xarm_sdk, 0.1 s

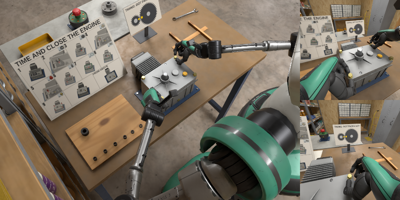R 518 -96 1002, 27 50 -82, 87 -50 -1, 11, tips 18 28 106, 18 66 108, 6 43 74, -10 40 66, -21 39 60. L 389 88 1001, -5 -57 -82, -100 8 0, 11, tips 17 -28 107, 17 -65 108, 7 -44 74, -10 -40 66, -21 -39 60. Base. Camera 5 471 1926, 39 -32 -87, -63 -78 0
right.set_servo_cartesian([518.0, -95.5, 1001.8, -179.2, -34.7, 59.8])
right.set_gripper_position(97)
right.move_thumb(17.5, 28.5, 106.1)
right.move_index(17.5, 65.7, 107.6)
right.move_middle(6.1, 43.3, 73.8)
right.move_ring(-9.6, 40.1, 66.2)
right.move_little(-21.4, 39.2, 59.8)
left.set_servo_cartesian([389.3, 88.1, 1000.9, 179.9, -35.0, -94.7])
left.set_gripper_position(98)
left.move_thumb(17.3, -28.1, 106.7)
left.move_index(17.5, -64.8, 108.0)
left.move_middle(6.6, -43.6, 73.8)
left.move_ring(-9.7, -40.5, 65.7)
left.move_little(-21.1, -38.7, 59.8)
base.move(0.0, 0.0, 0.0)

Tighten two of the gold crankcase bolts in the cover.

right.set_servo_cartesian([517.3, -96.4, 1001.5, -179.2, -34.7, 66.3])
right.set_gripper_position(100)
right.move_thumb(17.5, 28.3, 106.3)
right.move_index(17.5, 65.5, 107.5)
right.move_middle(6.3, 43.7, 73.8)
right.move_ring(-9.7, 40.1, 66.3)
right.move_little(-21.1, 39.2, 59.1)
left.set_servo_cartesian([388.1, 88.6, 997.5, 179.4, -34.7, -88.5])
left.set_gripper_position(105)
left.move_thumb(17.6, -27.8, 106.9)
left.move_index(16.7, -64.9, 108.7)
left.move_middle(6.6, -43.9, 73.2)
left.move_ring(-9.7, -40.5, 65.4)
left.move_little(-20.9, -39.2, 59.5)
